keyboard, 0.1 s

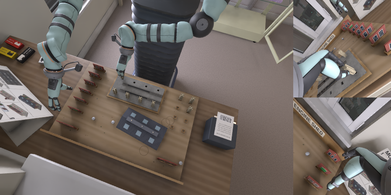R -314 610 253, 0 100 0, -33 0 -95, 81, tips 13 -10 103, 18 89 104, 3 90 105. L -91 674 419, 0 100 -2, 27 2 96, 4, tips 14 -27 104, 14 -49 106, 6 -38 52. Base. Camera 758, 4 92 40, 100 -4 0

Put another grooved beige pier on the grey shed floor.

L> f2 k1 x4
